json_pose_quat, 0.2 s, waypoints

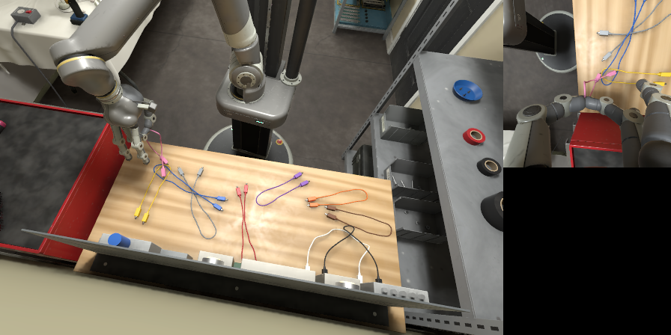R 415 -205 1023, -14 11 -98, 99 5 -14, 0, tips 0 -13 159, 30 94 176, 0 4 161, -30 94 176. Base. Camera 760 216 1666, -45 -11 -89, -30 95 3
{"arm": {"position": [0.415, -0.205, 1.023], "rotation": [0.091, -0.690, -0.718, 0.009], "gripper": 0.000, "thumb": [0.000, -0.013, 0.159], "index": [0.030, 0.094, 0.176], "middle": [0.000, 0.004, 0.161], "ring": [-0.030, 0.094, 0.176]}, "base": [0.000, 0.000, 0.000]}

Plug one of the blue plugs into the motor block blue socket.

{"arm": {"position": [0.430, -0.193, 1.047], "rotation": [0.076, -0.727, -0.682, 0.001], "thumb": [0.000, 0.003, 0.148], "middle": [0.000, -0.020, 0.142]}}
